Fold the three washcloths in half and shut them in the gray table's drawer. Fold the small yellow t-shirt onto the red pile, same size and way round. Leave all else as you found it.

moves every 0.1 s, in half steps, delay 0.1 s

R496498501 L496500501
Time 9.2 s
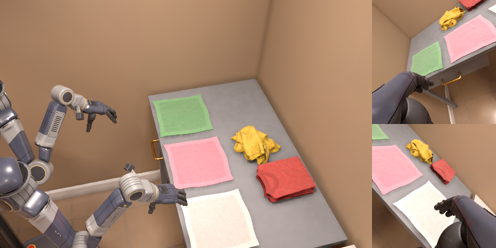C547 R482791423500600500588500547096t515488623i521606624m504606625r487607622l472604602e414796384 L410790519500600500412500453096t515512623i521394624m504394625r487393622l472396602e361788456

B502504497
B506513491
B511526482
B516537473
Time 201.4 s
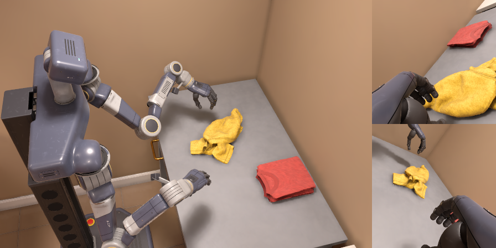C547 R509802452512598518555479581048t515516624i521579626m504578625r488579621l472581610e444808392 L521808564521598495405522523040t515481625i521426625m504426626r487425622l472423609e458788510

R528508571491504505500t500501500r500498500l500498500 L454496476504498513500
R528508571491504505500t500506499i500497499m500499499 L452496476502498514500
R528508571490502507500t500502500i500498500m500498500r500498500 L452496476501498512500
R529506573490502507500t500505500i500496500l500499500 L452498476503500512500
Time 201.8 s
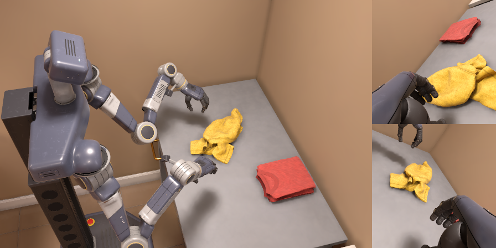C547 R516804468506599510557488581043t515518624i521576625m504577625r488577622l472579610e461802395 L510807559512599497403512521040t515481625i521426625m504426626r487425622l472423609e453792505

R528506571491502507500t500500501i500499500m500498500r500498500l500498500e575460531 L454498476504500513500e484508482
R526508572491502505500t500505500i500497500m500499500 L454496476502498514500e486506481
R525506566491502505500t500499500i500501500m500499500 L456496477501498512500e485506483
R514502542495502504500 L471498485
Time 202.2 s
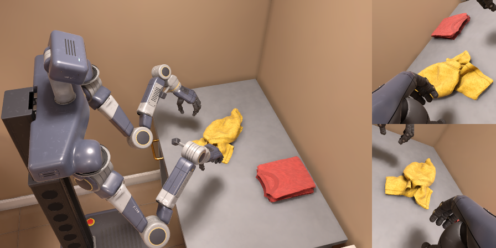C547 R522806483501600502559498581038t515521625i521573625m504575625r488575622l472577610e477793403 L500807553502600500402503520040t515481625i521426625m504426626r487425622l472423609e449794501

Ri500501500
hold
hold
hold
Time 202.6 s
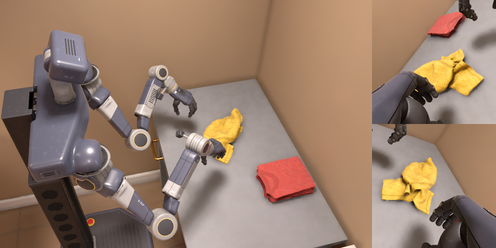C547 R523806487500600500559500580040t515519624i521574626m504575625r488575622l472577610e478792404 L497807552501600500402501520040t515481625i521426625m504426626r487425622l472423609e449794501

hold
R498500499
R499500498 L499500502
R499500498
hold
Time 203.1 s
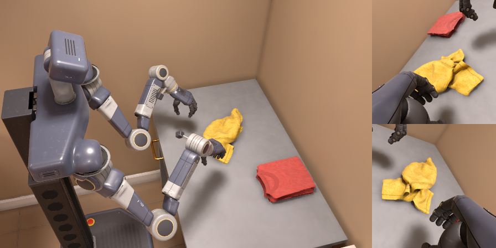C547 R524807486500600500559500581040t515519624i521574626m504575625r488575622l472577610e478792404 L498807552501600500402501520040t515481625i521426625m504426626r487425622l472423609e449794501

hold
R514514519m500499500r500499500 L506514478500506500500r500501500
R529528538t500501500i500499500m500500501l501499500 L515530456501512502500t500499500i500501500m500501500l500501500
R534534547500498500500m500499500r500499500 L519536449501514502500
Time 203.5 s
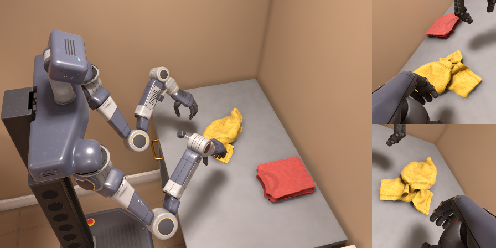C547 R527810490500600500559500581040t515519624i521574626m504574625r488575622l472577610e479792407 L499810548500600500403500525039t515481625i521426625m504426626r487425622l472423609e446796499

R536534546r500499500l500498500 L519534449500516500500t500498500i500501500r500501500l500502500
R535534544499498498500t500506499i500497499m500498499r500499500 L519534449499516498500i500501500m500501500r500501500l500501500
R533534545t500501500i500499500m500499500r500498500 L519534449499516498500r500502500l500501500e476508482
R533534545501498498500t500505499i500497500m500499500 L517534450500516500500i500501500m500501500l500501500
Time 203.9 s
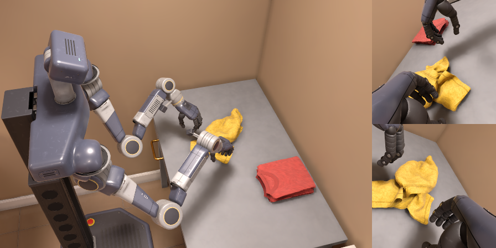C547 R535818500500600499558501581034t515523624i521572625m504573625r488573622l472575610e483790415 L504818536500600500407500536036t515479625i521427625m504427626r487427622l472425609e439799495

R533534543t500499500i500499500m500498500l500499500 L518534451500516500500t500499500
R530534539502498499500t500504500m500499500 L517534456499514498500i500501500m500501500l500501500
R526534534t500498500m500499500 L514536461499514498500
R519536524i500501500 L509538473
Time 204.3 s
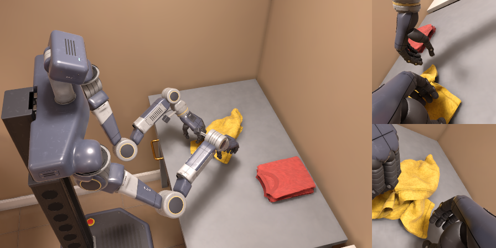C547 R542826509500600500557500582032t515525624i521571625m504572625r488572622l472574610e485787423 L508826527500600500412500547035t515478625i521428625m504428626r487428622l473426609e435801493

R510538514 L504538484
R502538506 L500536492500500500500e489506499
R498534501 L499534498
R498528499 L498528501
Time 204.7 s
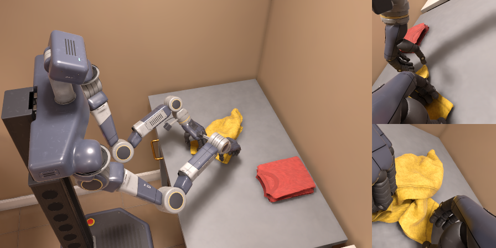C547 R544834511500600500557500582035t515522624i521571625m504571625r488572622l472574610e484789426 L509834524500600500412500547035t515478625i521429625m504428626r487428622l473426609e431803493

R498522501 L498522501
R496518501 L498516501
R498512501e502496501 L498512501
L498508501
